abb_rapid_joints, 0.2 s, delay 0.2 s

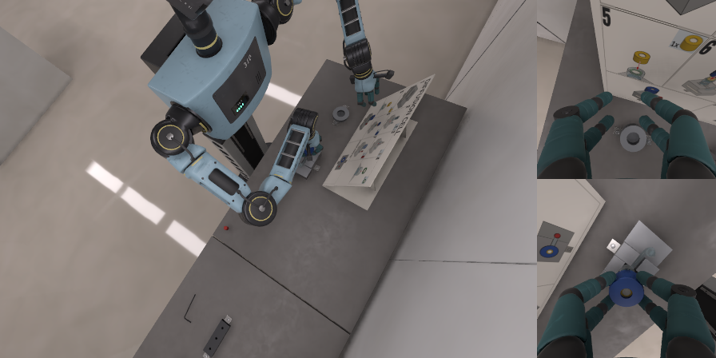R joints 62 12 -97 110 -120 87 62, 282 39 97, -1 1 -100, -79 -61 0, 25, tips 19 -21 130, 19 20 130, -19 22 131, -19 -23 131. L joints 24 83 -53 131 -134 66 -19, 390 321 125, 32 8 -94, 26 -97 0, 36, tips 19 26 131, 19 -26 131, -19 -25 131, -19 26 131. Torso joints 807. Base. Camera 516 -283 995, -32 15 -94, 83 53 -19
T_ROB_R: MoveAbsJ [62.1,12.2,-97.1,109.9,-119.8,87.3,62.4], vmax, fine, tool0;
T_ROB_R: g_MoveTo 24.8;
T_ROB_R: Set_thumb [18.6,-20.7,130.4];
T_ROB_R: Set_index [18.6,20.4,130.2];
T_ROB_R: Set_middle [-18.6,22.2,130.7];
T_ROB_R: Set_ring [-18.6,-22.6,130.9];
T_ROB_L: MoveAbsJ [24.4,82.6,-53.2,131.2,-133.9,66.1,-18.8], vmax, fine, tool0;
T_ROB_L: g_MoveTo 35.7;
T_ROB_L: Set_thumb [19.1,25.9,131.3];
T_ROB_L: Set_index [18.6,-25.9,131.3];
T_ROB_L: Set_middle [-18.6,-25.3,131.3];
T_ROB_L: Set_ring [-18.6,26.0,131.4];
Set_torso [807.4];
Set_base [0.0,0.0,0.0];

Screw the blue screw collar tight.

T_ROB_R: MoveAbsJ [55.2,12.7,-91.5,110.0,-124.9,92.5,102.8], vmax, fine, tool0;
T_ROB_R: g_MoveTo 10.4;
T_ROB_R: Set_thumb [18.4,-14.6,128.8];
T_ROB_R: Set_index [18.6,9.8,126.7];
T_ROB_R: Set_middle [-18.6,10.2,126.9];
T_ROB_R: Set_ring [-18.6,-9.7,127.1];
T_ROB_L: MoveAbsJ [24.4,82.6,-53.2,131.2,-133.9,66.0,-18.8], vmax, fine, tool0;
T_ROB_L: Set_thumb [19.1,26.5,130.8];
T_ROB_L: Set_index [18.6,-25.8,131.4];
T_ROB_L: Set_middle [-18.6,-25.2,131.4];
T_ROB_L: Set_ring [-18.6,25.9,131.5];
Set_base [0.1,0.1,0.0];
